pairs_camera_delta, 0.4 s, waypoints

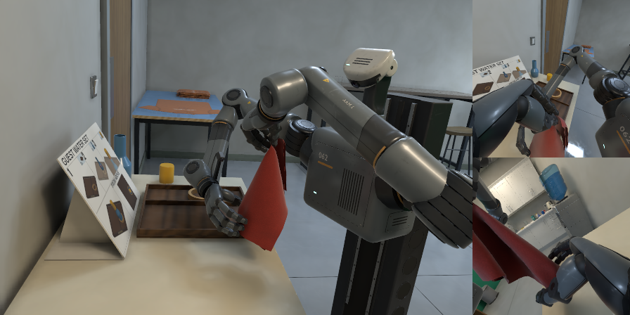R 24 155 976, 86 49 -17, -32 25 -91, 66, tips 17 4 124, 27 87 125, 6 87 125, -16 87 121. L 84 -43 917, 35 62 70, 77 24 -60, 0, tips 16 -38 124, 24 -50 125, 6 -49 125, -13 -48 121. Base. Camera 543, 9 -96 -28

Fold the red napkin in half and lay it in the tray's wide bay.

R: position x=-2 y=-1 z=+1 grip=-11 thumb thumb_x=+0 thumb_y=+4 thumb_z=+0 index index_x=+0 index_y=-8 index_z=+0 middle middle_x=+0 middle_y=-8 middle_z=+0 ring ring_x=+0 ring_y=-8 ring_z=+0 | L: thumb thumb_x=+7 thumb_y=-39 thumb_z=-22 index index_x=-2 index_y=+24 index_z=-13 middle middle_x=+0 middle_y=+13 middle_z=-8 ring ring_x=+0 ring_y=-1 ring_z=+0 | base forward=+0 left=+0 turn_left=+0.0
